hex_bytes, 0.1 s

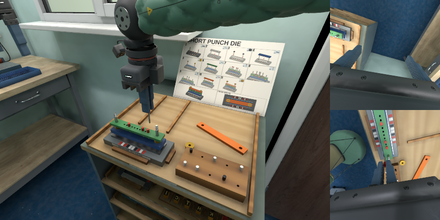R -53 239 369, 0 100 0, 45 0 89, 7. L -430 107 473, 0 100 0, -93 0 37, 110. Base. Camera 431, -2 56 83, 100 3 0

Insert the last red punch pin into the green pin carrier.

93481980F800800800FF6800800800800800800000800800800
